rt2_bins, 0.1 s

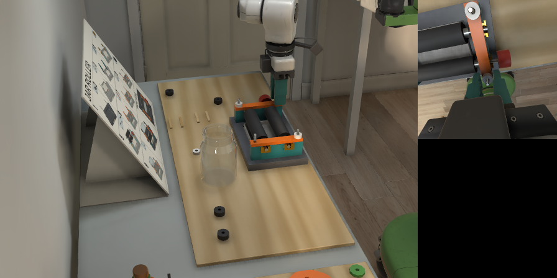R 619 -10 84, 0 0 -100, 9 -100 0, 22. Base. Camera 884 1283 796, -6 -84 -54, -100 8 -3

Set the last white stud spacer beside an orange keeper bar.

0 128 128 137 128 128 128 170 128 128 128
